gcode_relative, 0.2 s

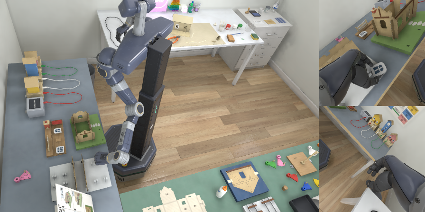R 408 -456 937, 1 6 -100, 44 89 6, 17, tips 15 31 124, 24 63 126, 6 63 125, -10 40 66, -21 40 59. L -58 470 767, 15 -21 -97, -94 -34 -7, 20, tips 15 -23 125, 15 -71 126, 6 -44 68, -10 -41 60, -21 -40 54. Base. Camera -506 1072 2147, 19 -65 -74, -88 -45 17

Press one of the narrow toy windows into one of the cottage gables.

T1 G91 G1 X0.0 Y0.0 Z0.0 A0.0 B0.0 C0.0 S16.9
T2 G91 G1 X0.3 Y0.5 Z-6.1 A0.0 B0.0 C0.0 S5.0
